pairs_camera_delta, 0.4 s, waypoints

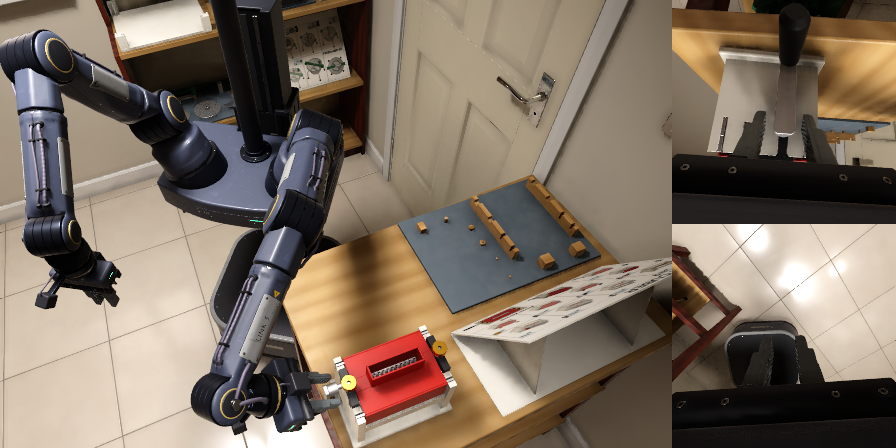R -481 157 985, 3 62 79, -99 -11 12, 24. L -15 305 859, 72 19 67, -35 -73 58, 38. Base. Camera 969, -3 -62 -79

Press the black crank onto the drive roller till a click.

R: position x=+0 y=+0 z=+0 rotation rx=+0.0 ry=+0.1 rz=+0.0 | L: position x=-46 y=-55 z=-67 rotation rx=-5.1 ry=-10.1 rz=+8.3 | base forward=+0 left=+0 turn_left=+0.0
